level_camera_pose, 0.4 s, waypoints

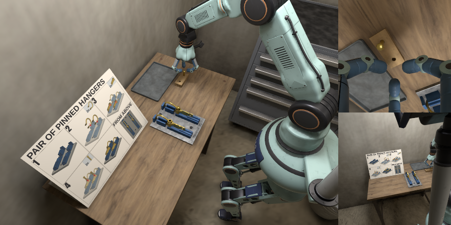R 78 772 836, 0 100 -1, 5 -1 -100, 26, tips 0 -21 133, 18 10 133, -18 10 133. Base. Camera 861, 0 80 60, 100 -1 0
R519693459500600499505499400026t500500500i500500500m500500500 B500500500

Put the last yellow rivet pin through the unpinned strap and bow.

R521695467500600500505500400027i501500499m500499499
